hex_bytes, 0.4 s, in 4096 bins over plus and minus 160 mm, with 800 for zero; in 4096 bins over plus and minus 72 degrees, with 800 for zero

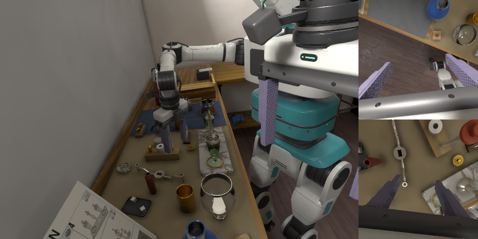R -89 459 665, -6 100 7, 67 -1 74, 82. L 152 223 241, 0 100 0, -46 0 89, 128. Base. Camera 1430, -8 47 88, 99 16 0

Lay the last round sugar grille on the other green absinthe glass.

B565639B083D84E6655CD800800800800800800000800800800
